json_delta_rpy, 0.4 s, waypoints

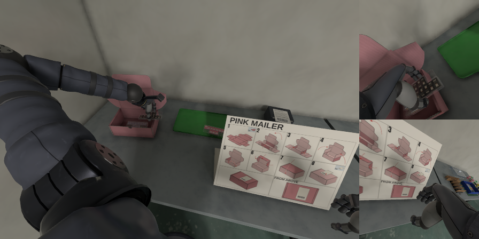R 482 -191 142, 0 10 -99, 100 0 0, 46, tips 14 16 124, 21 77 125, 3 78 125, -12 78 122, -27 80 109. L 399 551 118, 0 0 -100, -78 -62 0, 57, tips 15 -10 125, 24 -83 125, 6 -82 125, -10 -43 56, -22 -41 51. Base. Head 44 43. Camera 110 58 596, 52 51 -68, 70 -72 0

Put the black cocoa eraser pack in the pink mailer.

{"right": {"position": {"x": 0.0, "y": -0.1, "z": 0.1}, "thumb": {"thumb_x": 0.1, "thumb_y": -0.2, "thumb_z": 0.0}, "index": {"index_x": 0.1, "index_y": -0.4, "index_z": 0.0}, "middle": {"middle_x": 0.1, "middle_y": -0.7, "middle_z": -0.1}, "ring": {"ring_x": -0.1, "ring_y": 0.4, "ring_z": 0.0}, "little": {"little_x": 0.0, "little_y": 0.7, "little_z": 0.0}}, "left": {"position": {"x": -59.2, "y": 78.8, "z": -2.9}, "rotation": {"roll": 0.3, "pitch": 0.3, "yaw": 0.7}, "grip": 0.44, "thumb": {"thumb_x": 1.0, "thumb_y": -14.9, "thumb_z": -1.1}, "index": {"index_x": -1.1, "index_y": 7.2, "index_z": 0.2}, "middle": {"middle_x": -0.2, "middle_y": 7.3, "middle_z": -1.1}, "ring": {"ring_x": -0.1, "ring_y": -0.3, "ring_z": -0.3}, "little": {"little_x": 0.4, "little_y": 0.0, "little_z": 0.0}}, "base": {"forward": -0.2, "left": 0.0, "turn_left": 0.0}, "head": {"pan": -0.2, "tilt": 0.1}}
